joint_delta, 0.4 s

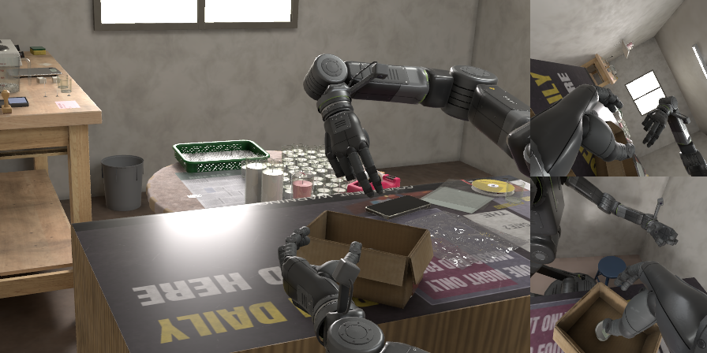R joints 59 106 -51 96 144 -99 -51, 230 -458 207, -39 23 -89, 50 87 0, 59, tips 15 10 124, 23 83 126, 6 83 126, -10 40 66, -21 39 60. L joints 63 -1 -66 61 151 -46 4, 433 -245 200, -72 -66 21, -67 74 0, 63, tips 15 -7 124, 24 -86 126, 7 -86 126, -10 -40 66, -22 -39 60. Torso joints 282. Camera 916 625 618, -38 -87 -31, -92 39 3

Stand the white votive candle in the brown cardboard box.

done
